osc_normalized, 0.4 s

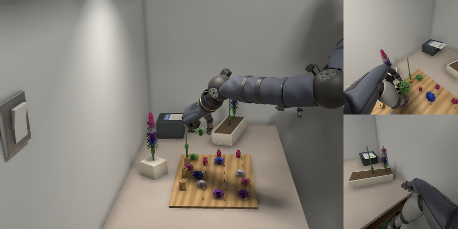R 335 -147 104, 34 37 -86, 78 -63 3, 96, tips 15 -12 123, 21 106 124, 4 106 125, -13 107 122, -28 104 102. L 550 320 165, -3 -42 -91, -100 6 0, 25, tips 15 -20 124, 15 -75 125, 6 -45 63, -10 -43 56, -22 -41 51. Camera 115 1601 652, 36 -88 -30, -93 -37 -5

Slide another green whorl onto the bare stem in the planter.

[0.000, 0.000, 0.000, 0.000, 0.000, 0.000, -1.00, 0.000, 0.000, 0.000, 0.000, 0.000, 0.000, 0.000, 0.000, 0.000, 0.000, 0.000, 0.000, 0.000, 0.000, 0.000, 0.011, -0.551, 0.197, 0.002, -0.006, -0.055, 0.80, 0.000, 0.000, 0.000, 0.000, 0.000, 0.000, 0.000, 0.000, 0.000, 0.000, 0.000, 0.000, 0.000, 0.000, 0.000]
